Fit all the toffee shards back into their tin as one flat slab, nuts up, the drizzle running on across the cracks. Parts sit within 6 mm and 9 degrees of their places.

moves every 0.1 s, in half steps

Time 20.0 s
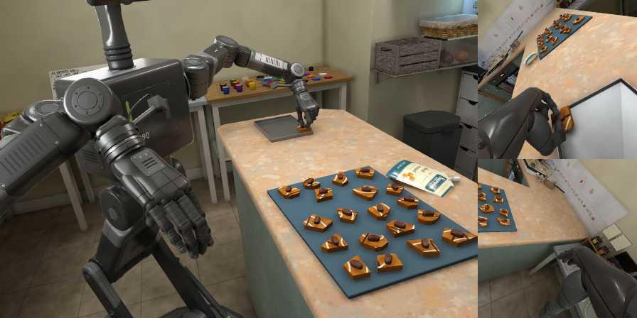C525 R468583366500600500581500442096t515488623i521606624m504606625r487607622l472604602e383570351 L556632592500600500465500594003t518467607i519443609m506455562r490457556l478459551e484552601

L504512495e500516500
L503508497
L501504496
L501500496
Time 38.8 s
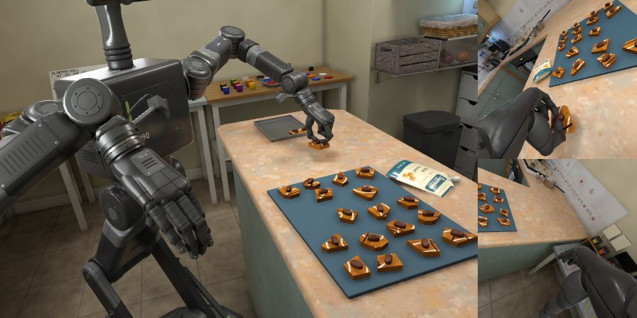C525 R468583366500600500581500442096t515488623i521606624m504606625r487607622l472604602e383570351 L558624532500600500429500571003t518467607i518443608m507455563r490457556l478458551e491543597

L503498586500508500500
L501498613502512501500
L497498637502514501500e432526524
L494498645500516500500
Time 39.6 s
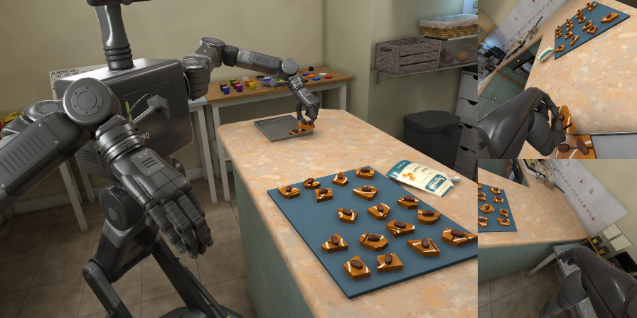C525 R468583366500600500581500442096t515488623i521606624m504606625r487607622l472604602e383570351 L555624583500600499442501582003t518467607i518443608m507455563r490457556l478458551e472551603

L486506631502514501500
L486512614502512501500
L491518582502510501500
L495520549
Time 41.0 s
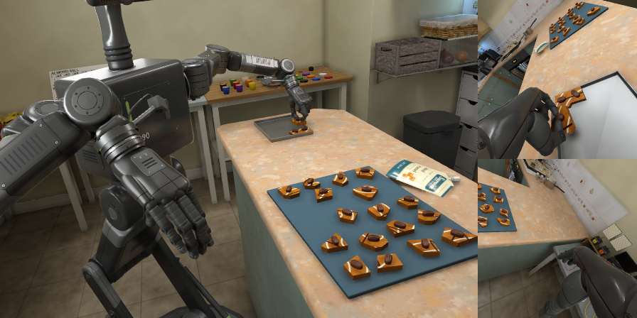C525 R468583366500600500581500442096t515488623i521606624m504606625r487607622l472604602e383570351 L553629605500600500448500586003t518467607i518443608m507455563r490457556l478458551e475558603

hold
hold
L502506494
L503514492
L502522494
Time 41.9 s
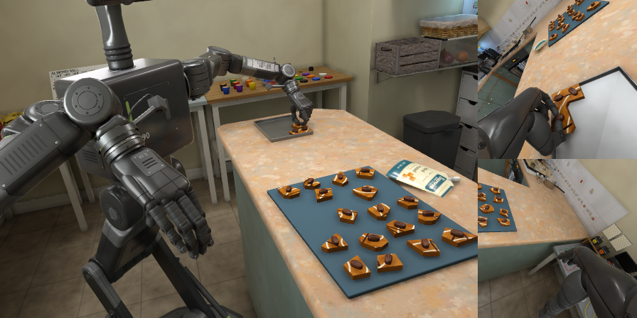C525 R468583366500600500581500442096t515488623i521606624m504606625r487607622l472604602e383570351 L553634604500600500448500585003t518467607i518443608m507455563r490457556l478458551e476560603

L504504495
L501500496
hold
hold
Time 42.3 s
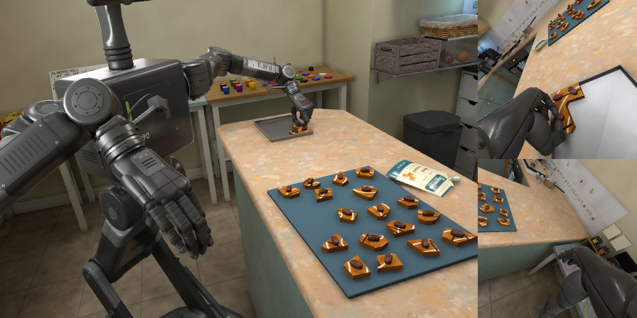C525 R468583366500600500581500442096t515488623i521606624m504606625r487607622l472604602e383570351 L554635604501600500448500585003t518467607i518443608m507455563r490457556l478458551e476560602

L501498498
Lt500495497i501507496
L501500498t500498499i500502499
Lt500501500i500499500
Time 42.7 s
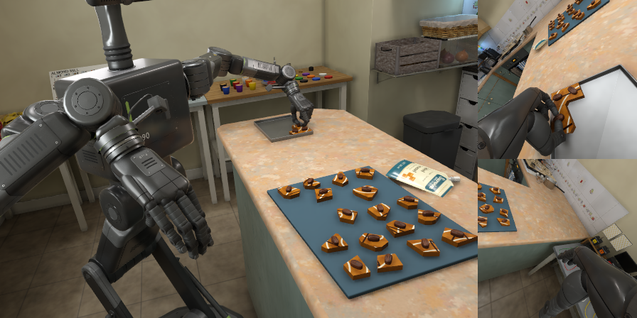C525 R468583366500600500581500442096t515488623i521606624m504606625r487607622l472604602e383570351 L554635604501600500448500585004t517467607i518442608m507455563r490457556l478458551e476560602

Lt500502500
L501498496t500503500i500498500
L501496496t500503501i500497500
L501492498t500506501i499493500m500500502r500501501l500501501
L499480497t499510499i498489499m500501506r500501502l501502503
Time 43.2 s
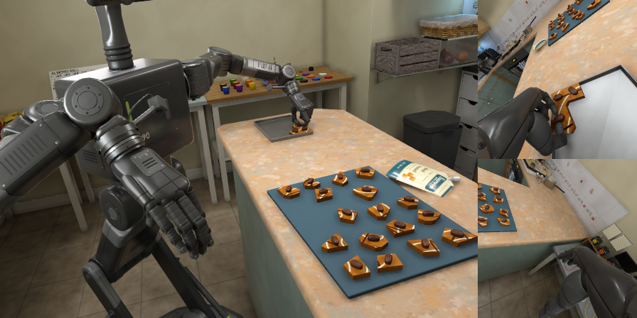C525 R468583366500600500581500442096t515488623i521606624m504606625r487607622l472604602e383570351 L554634604500600500448500585012t517473607i518436608m507455564r490458556l478459552e476560602

L500468494t497512500i498486499m500500506r500502506l501502505
L507456469500496500500t499507500m500500506r500501504l500501503
L516454440500490500500t500503500m500500505l500500502
L529462398500484500500m500501504r500502503l500500502
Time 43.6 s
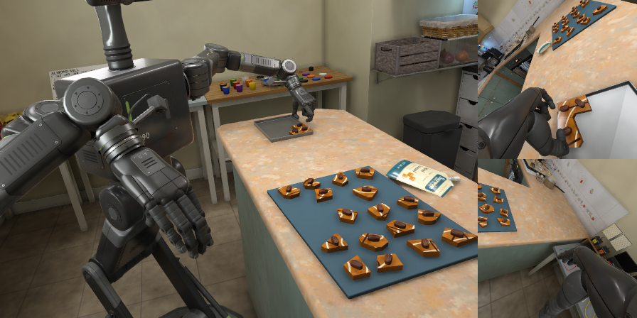C525 R468583366500600500581500442096t515488623i521606624m504606625r487607622l472604602e383570351 L555627597501600500444500583027t516482607i516424607m507456572r490459561l478461556e474557603

L535476370500480500500
L539488352499478502500m500500501r500501503
L540496351500476500500r500500502l500500502
L540498349500474500500
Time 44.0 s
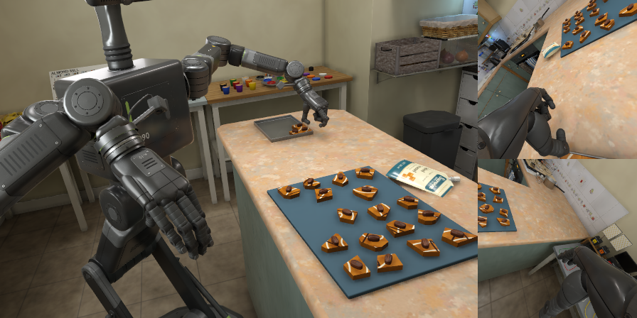C525 R468583366500600500581500442096t515488623i521606624m504606625r487607622l472604602e383570351 L563625570500600501433500574027t516482607i516424607m507456574r490461565l478461558e477550602

L538498354500476500500r500499501
L533498376498480499500r500499501l501500501
L525498403498484499500
L520498422498486499500
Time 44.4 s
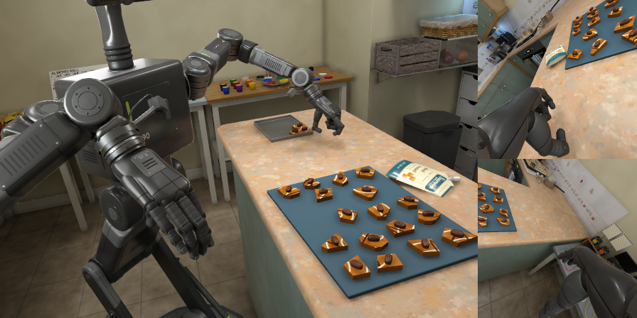C525 R468583366500600500581500442096t515488623i521606624m504606625r487607622l472604602e383570351 L569625548500600500424500565027t516482607i516424607m507456574r490460566l479461559e488545598

L521498420500486500500
L527498401500482500500
L533498376500480500500
L539498359500476500500
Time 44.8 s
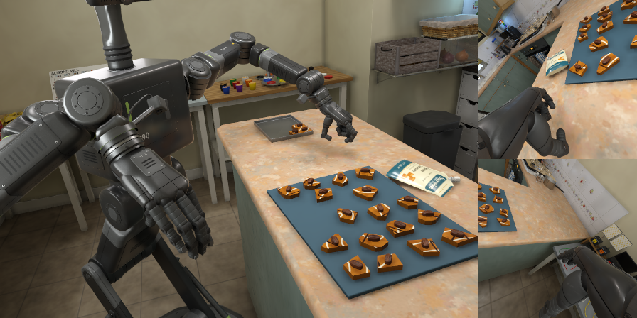C525 R468583366500600500581500442096t515488623i521606624m504606625r487607622l472604602e383570351 L574625528500600500417500556027t516482607i516424607m507456574r490460566l479461559e500549594

L541498353500474500500
L542498351501474498500
L542498351501474498500
L541498353501474498500
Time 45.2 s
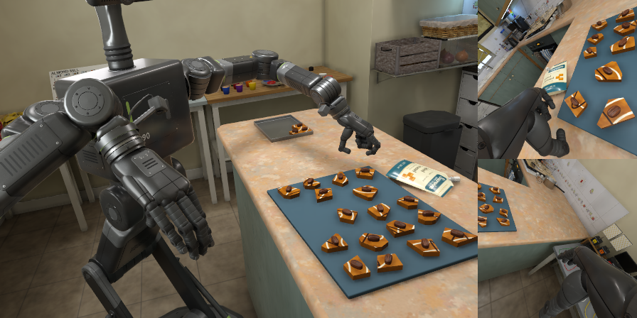C525 R468583366500600500581500442096t515488623i521606624m504606625r487607622l472604602e383570351 L582625500500600500409499542027t516482607i516424607m507456574r490460566l479461559e519564580

L539496352498476499500
L538498350498476499500e577554364
L538498350500476500500
L537498352501476498500
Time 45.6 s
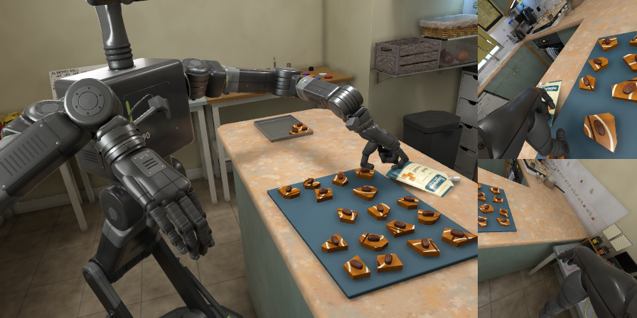C525 R468583366500600500581500442096t515488623i521606624m504606625r487607622l472604602e383570351 L590625471499600500403499526027t516482607i516424607m507456574r490460566l479461559e534575555

L537498352501476498500
L536500354501476498500
L535502357501476498500
L532508371501480498500e498496337
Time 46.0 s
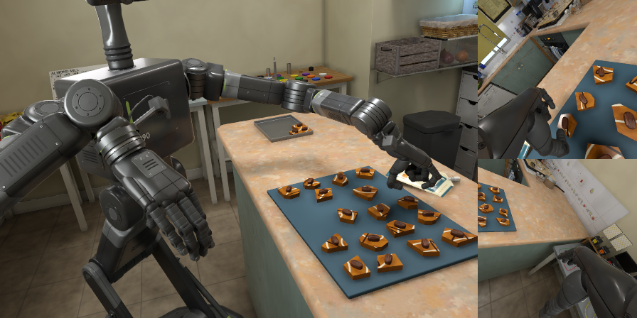C525 R468583365500600500581500442096t515488623i521606624m504606625r487607622l472604602e383570351 L598626443499600500401499510027t516482607i516424607m507456574r490460566l479461559e540579522

L526516393501482498500e486490359
L519522430499488497500
L509524463
L505516491498498499500
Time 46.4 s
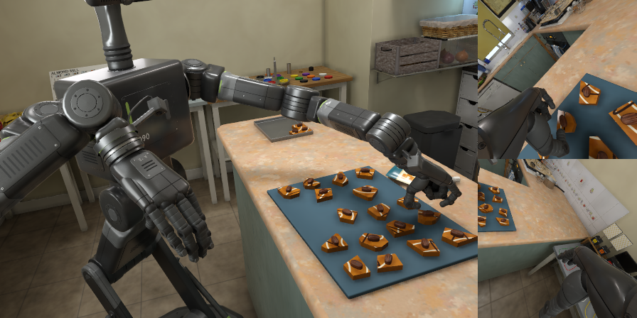C525 R468583365500600500581500442096t515488623i521606624m504606625r487607622l472604602e383570351 L601629430500600500400500503027t516482607i516424607m507456574r490460566l479461559e537578501

hold
hold
hold
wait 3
L500498506
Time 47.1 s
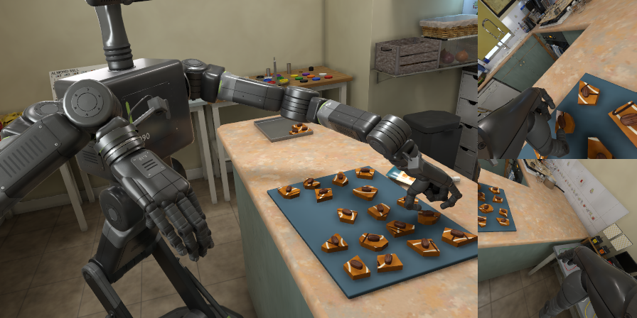C525 R468583365500600500581500442096t515488623i521606624m504606625r487607622l472604602e383570351 L601630430500600500400500503027t516482607i516424607m507456574r490460566l479461559e537579500

L499498508
hold
hold
hold
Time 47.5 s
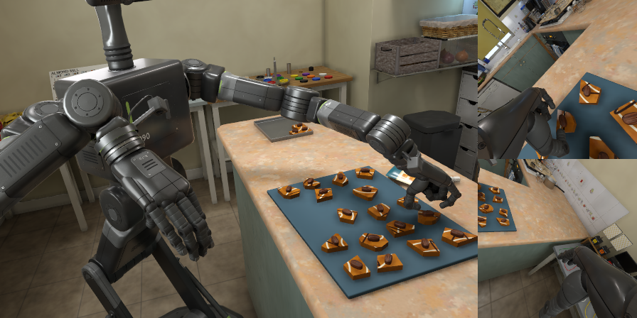C525 R468583365500600500581500442096t515488623i521606624m504606625r487607622l472604602e383570351 L601630431500600500400500503027t516482607i516424607m507456574r490460566l479461559e537579501

L498510499t500496500i500503500
L499518497t501495500i501505500
L498518499
L500508500501500498500i500505500
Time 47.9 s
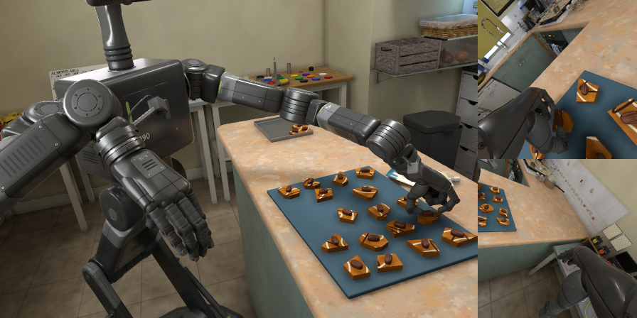C525 R468583365500600500581500442096t515488623i521606624m504606625r487607622l472604602e383570351 L601633430500600500400500503020t517478607i517429607m507456574r490460566l479461559e537580500

L499502502t500499500i500505500
Li501505500
Lt500497500i501505500
Lt500496500i500505500
